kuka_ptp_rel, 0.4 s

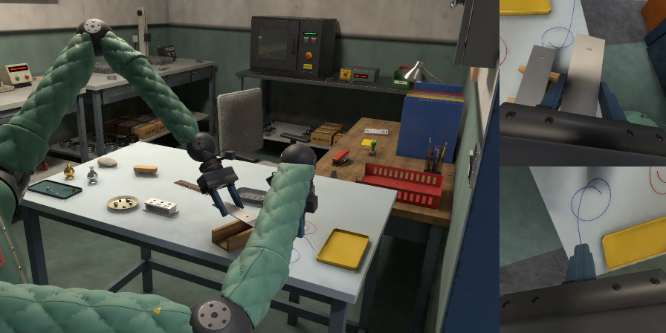R joints 88 19 -73 84 -98 98 -80, 867 61 112, 12 10 -99, 58 80 15, 0. L joints -27 140 17 124 -18 13 -50, 705 209 114, 39 -57 -72, -83 -56 0, 49. Torso joints 497. Camera 552 -936 676, 16 92 -35, 99 -16 3

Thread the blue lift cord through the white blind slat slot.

R: PTP_REL {A1 1.61, A2 0.62, A3 3.08, A4 1.45, A5 -0.60, A6 -1.45, A7 16.20}
L: PTP_REL {A1 4.19, A2 0.22, A3 0.22, A4 -1.24, A5 0.87, A6 4.59, A7 1.77}
L: GRIP(46.0)
